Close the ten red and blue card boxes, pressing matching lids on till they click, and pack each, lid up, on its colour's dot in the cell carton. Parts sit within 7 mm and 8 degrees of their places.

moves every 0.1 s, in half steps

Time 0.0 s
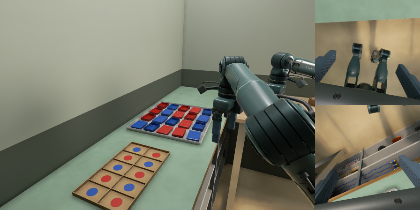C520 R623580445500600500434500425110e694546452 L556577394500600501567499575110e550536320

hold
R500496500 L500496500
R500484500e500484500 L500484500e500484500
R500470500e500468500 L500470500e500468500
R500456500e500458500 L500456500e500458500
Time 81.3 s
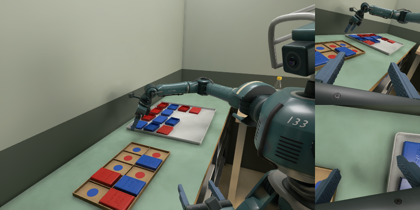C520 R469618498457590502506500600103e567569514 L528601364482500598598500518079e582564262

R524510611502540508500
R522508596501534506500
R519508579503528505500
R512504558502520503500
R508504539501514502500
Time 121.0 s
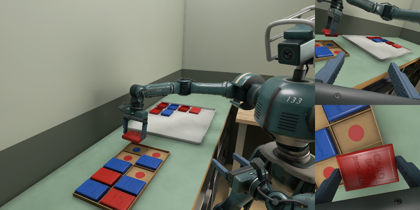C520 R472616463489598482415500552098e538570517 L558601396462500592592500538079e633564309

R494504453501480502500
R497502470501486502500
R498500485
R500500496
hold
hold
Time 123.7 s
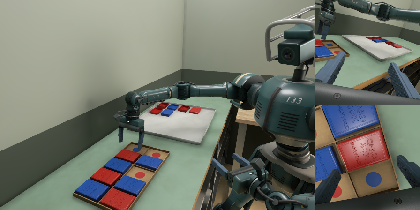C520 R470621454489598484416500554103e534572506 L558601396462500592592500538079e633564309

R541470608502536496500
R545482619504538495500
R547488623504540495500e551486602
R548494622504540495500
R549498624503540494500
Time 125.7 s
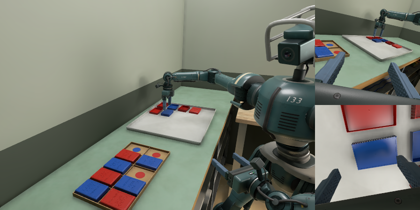C520 R519622577500600500537500593103e592565564 L558601396462500592592500538079e633564309

R513502532499510498500
R506500515
hold
R500500500
hold
R498504501500500500507
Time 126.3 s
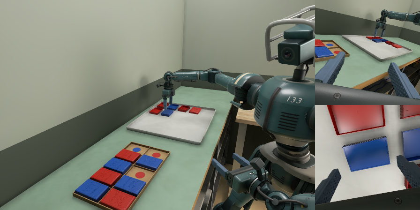C520 R520622579500600499540500592103e593564565 L558601396462500592592500538079e633564309

R495518503
R491536505
R493544504
R498542501503500501500
R500532500
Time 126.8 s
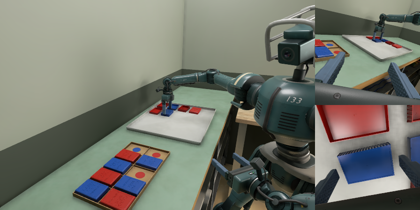C520 R518631580500600500540500592110e591565564 L558601396462500592592500538079e633564309

R500522500
R500512500
hold
hold
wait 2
R500500500500500500472
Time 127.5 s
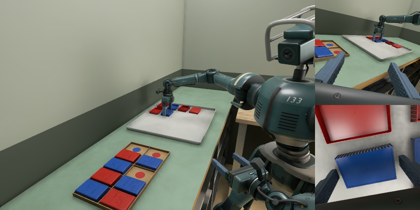C520 R519634580500600500540500592110e590565564 L558601396462500592592500538079e633564309

hold
hold
hold
hold
hold
R500496500
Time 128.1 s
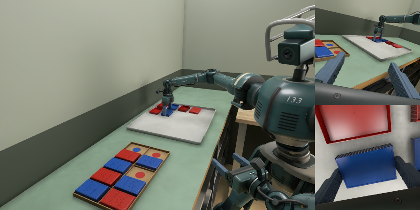C520 R519634580500600500540500592093e590565564 L558601396462500592592500538079e633564309

R500478500
R499458498
R500434491500494500500
R503416480499488498500e511502503
R506408453499484498500e513504502
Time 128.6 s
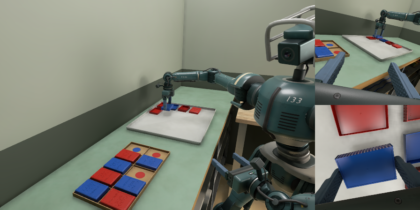C520 R519620578500600500536500593093e592564564 L558601396462500592592500538079e633564309

R509412426498480501500
R512428404500480500500
R515444388499480498500
R516460378499478498500
R517472376497480499500
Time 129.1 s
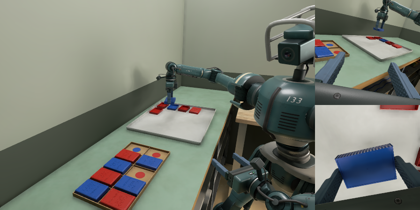C520 R522601552499600501518499598093e594564565 L558601396462500592592500538079e633564309

R518482370496480498500
R517488368499478498500
R517492368499478498500
R519496367499480498500
R517500368499480498500
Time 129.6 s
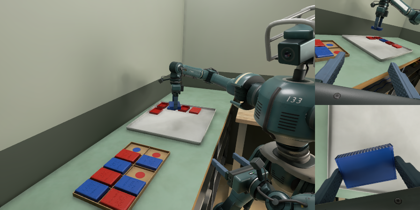C520 R527598517499600501498499600093e583564562 L558601396462500592592500538079e633564309

R518504370497480499500 L499500503
R519506372497480499500 L493502520
R519506372499478498500 L485502543
R517508371499478498500 L476502567
R518510370499480498500 L466502586
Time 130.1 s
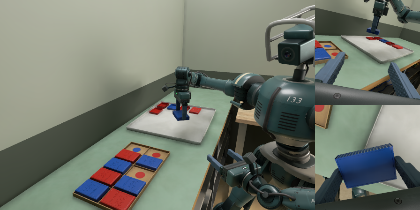C520 R532599483500600501479499598093e559568548 L555601405462500592592500538079e626566311

R519512379500480500500 L460504601
R516510390498482501500 L460504603
R513508405497486499500e452476431 L464502594e433542545
R510508425497488499500 L471500574e446532542
R506504450498492501500 L480498550
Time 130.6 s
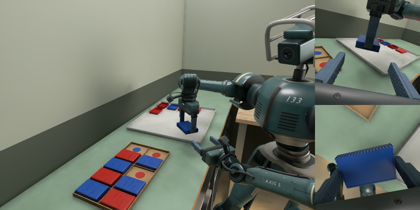C520 R536602455500600501464499593093e542566527 L545602430462500593593500538079e608577322

R506504467500494500500 L485500534
R502500483 L493500516
hold
L500500500
hold
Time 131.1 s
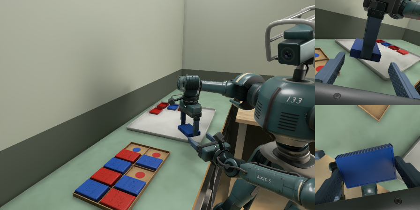C520 R536602450500600501462499592093e540566522 L543602435462500592592500538079e605580324

hold
hold
L502500499
hold
L501502497
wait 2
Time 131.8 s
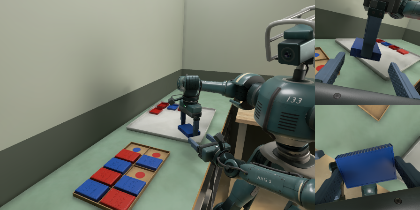C520 R536602450500600501462499592093e540566522 L544602434462500592592500538079e605580324

hold
L490498522
L479498544
L474498552
L475498549
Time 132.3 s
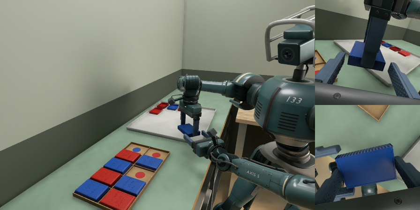C520 R536602451500600501462499592093e540566522 L539602443462500592592500538079e600582329

L482498538
L489500525
L493498511
hold
hold
hold
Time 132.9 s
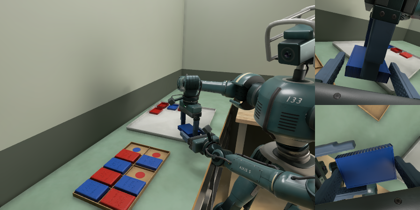C520 R536602450500600501462499592093e540566522 L537601448462500592592500538079e596585334

L500502500500500500471
hold
hold
hold
hold
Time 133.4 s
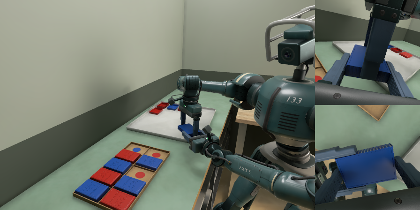C520 R536602450500600501462499592093e540566522 L537602448462500592592500538062e596585334

hold
hold
hold
R500500500500500500517
hold
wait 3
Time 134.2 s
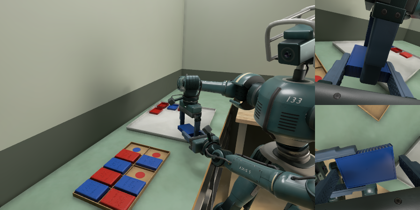C520 R536602450500600501462499592110e540566522 L537602448462500592592500538062e596585334

hold
R500486500e501486502
R500460500e501466502
R500440500e503450501 L502498499495500512500
R500436500e504444495 L502500499487500533500
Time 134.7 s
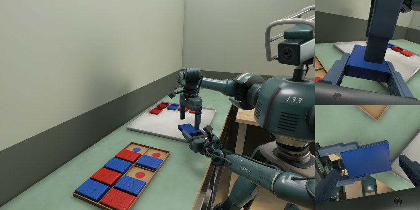C520 R537595451500600500461500592110e540560522 L537602448462500592592504538062e597585334

R500448500e506452499 L500500500477500557500
R500466500e506466503 L500500500467500579500
R499484498e504482502 L500500500461500593500
L500500500459500602500
R500500500 L500502500459500602500
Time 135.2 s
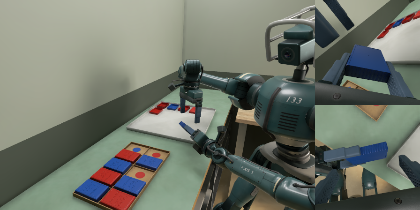C520 R536586450500600501461500592110e541552522 L537602447462500592553582522062e599590334

L501500502459500602500
R498500501498500501500 L501500502459500602500
L500500500459500602500
R500500500 L500500500459500602500
L500500500458500600500
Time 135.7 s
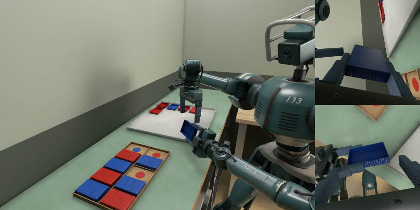C520 R536586450500600500461500592110e541552522 L537602447462500592470594487062e601596335

L501502502460500599500
L500500500461500598500
L500500500461500593500
L500500500464500582500
L501502502472502569500
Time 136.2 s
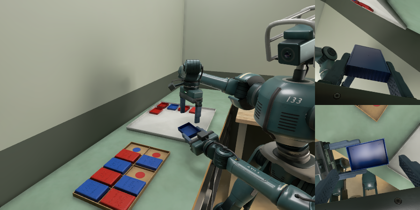C520 R536586450500600500461500592110e541552522 L537602448461500592410520462062e602600336

L500500500480502550500
L500500500487500530500
hold
hold
hold
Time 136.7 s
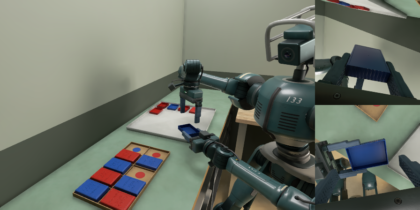C520 R536586450500600500461500592110e541552522 L537602448461500592408500461062e603602336

R501524502500502500500
R504550502
R504564502500502500500
R500560500500502500500
R500548500
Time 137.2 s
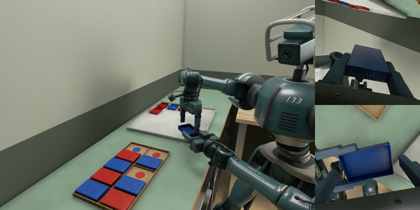C520 R537600451500600500463500593110e541557524 L537602448461500592408500461062e603602336

R500530500
R500514500
hold
R500500500
hold
R500500500500500500472
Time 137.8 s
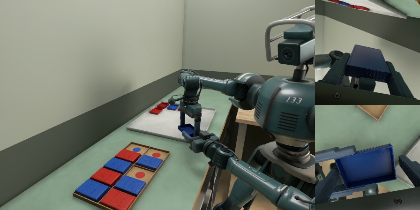C520 R537603451500600500463500593109e541559525 L537602448461500592408500461062e603602336

hold
hold
hold
hold
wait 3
L500500500500500500517
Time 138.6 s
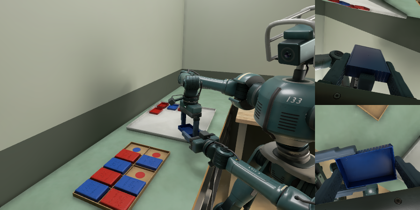C520 R537603451500600500463500593093e541559525 L537602448461500592408500461062e603602336

hold
hold
hold
R500488500 L505500488e506494490
R500468500 L513500470
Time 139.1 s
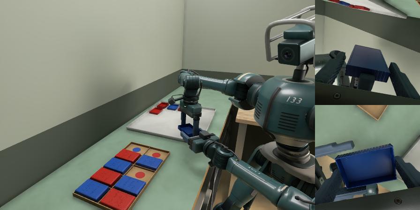C520 R537602451500600500463500593093e541559524 L537602447461500592408500461079e604602335

R498458517500504500500 L522500446
R494458547500508500500 L532500422
R489468582500514500500 L541500406
R484482610500518500500 L546500391
R482492625502520499500 L549500385
